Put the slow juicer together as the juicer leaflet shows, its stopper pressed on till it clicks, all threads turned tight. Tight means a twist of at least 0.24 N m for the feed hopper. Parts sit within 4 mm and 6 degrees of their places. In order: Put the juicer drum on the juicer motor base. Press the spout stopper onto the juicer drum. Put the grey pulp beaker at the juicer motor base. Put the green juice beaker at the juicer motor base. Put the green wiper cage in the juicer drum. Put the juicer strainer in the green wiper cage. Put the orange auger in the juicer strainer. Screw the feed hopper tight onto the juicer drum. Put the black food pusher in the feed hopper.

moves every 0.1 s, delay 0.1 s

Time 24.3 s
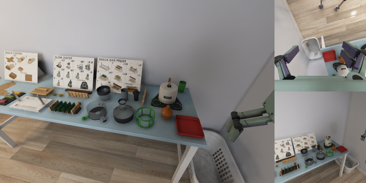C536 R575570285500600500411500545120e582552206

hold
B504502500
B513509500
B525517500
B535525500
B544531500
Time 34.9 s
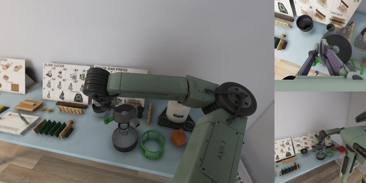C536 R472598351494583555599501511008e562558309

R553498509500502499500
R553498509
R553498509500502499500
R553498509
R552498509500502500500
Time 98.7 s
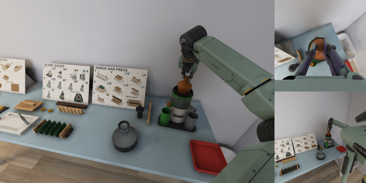C536 R570579387529585543583499445021e584558282

R500525500
R500524499
R499521499
R500518500
R500514500
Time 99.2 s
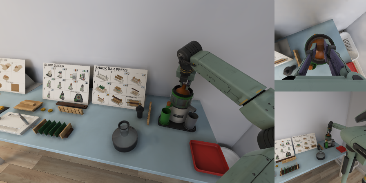C536 R570592387529585543584500445021e587564281

R500511500
R500506499
hold
hold
hold
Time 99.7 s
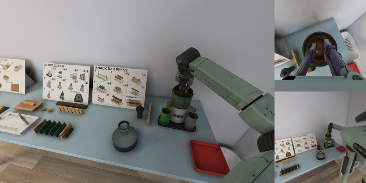C536 R570597387529585543584500445021e588567281

R500501500499500500515
hold
hold
hold
hold
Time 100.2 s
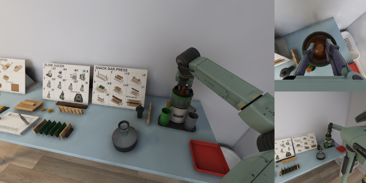C536 R570597387529586543583499445036e587567281

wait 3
R498489499
R495479498
R483479492500498500500
R472487486499495501540
R469497483497489502540e502502497
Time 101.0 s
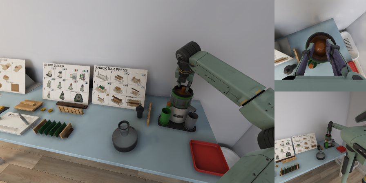C536 R566591386528586543584499446036e586563281

R469504483495485503540e504508497
R470509484494483503540e504510498
R470510485494482502500
R471510485494482502500
R471510485494483502500
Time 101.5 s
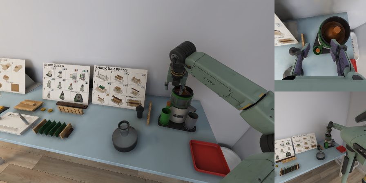C536 R550592377514590542595499470067e588566280

R470511484494482501500
R471510485494483501500
R470510485493483501500
R471510485493483500500
R472510484494482500500
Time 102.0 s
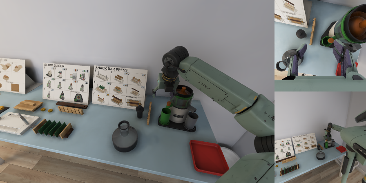C536 R534598369500594534600499502082e588569282

R472509484494482500500
R470509484494483499500
R470510485494483498500
R470511484494482498500e491506517
R472510484494483498500
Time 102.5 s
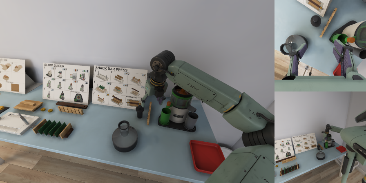C536 R518603360493597522594499534082e585571288

R472509485495483498500
R472509484495483497500
R472510484495483497500
R472510485495483496500e485490516
R471510485495482496500e483483515
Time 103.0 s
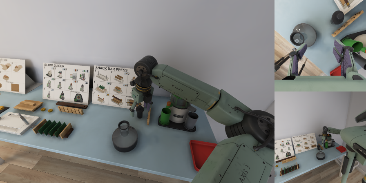C536 R503608352493599510578500562082e579572297

R471509484496482496500e482487516
R473508485496484496500
R475508486497485496500
R480507489498490498500
R485505492499495499500
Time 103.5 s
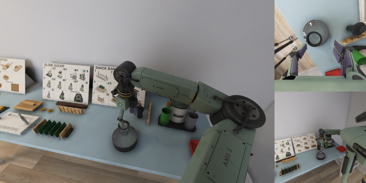C536 R488613344499600501555499583082e569567306

R492502496
R497501499
hold
hold
hold
R500509500500500500487
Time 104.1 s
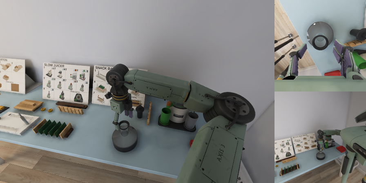C536 R484614342500600500552500586082e567567308

R500519500
R500524500
R499523500
R500519500
R500514500500500501460
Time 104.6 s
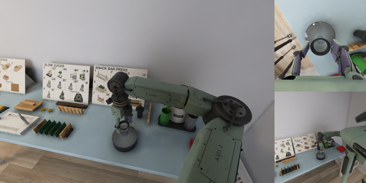C536 R484624342500600500552500586069e567571309

R500508500500500501460
R500505500500500500460
R500502500500500500460
R500502500500500500490
R500502500500500500490
